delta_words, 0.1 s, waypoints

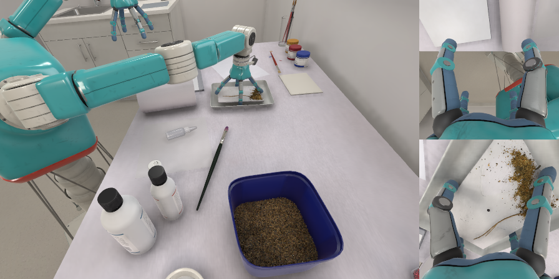R 83 428 727, -5 100 1, -1 1 -100, 125, tips 0 -70 123, 92 0 112, 0 68 123, -89 0 114. L -288 182 783, 0 100 0, 69 0 -72, 126, tips 0 73 123, 73 0 123, 0 -73 123, -73 0 123. Camera 444, -6 68 73, 100 8 0

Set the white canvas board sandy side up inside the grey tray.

R right 0 tipright 1 open 1t500497500i500500500m500504500r500500500 L right 0 tipaway 0
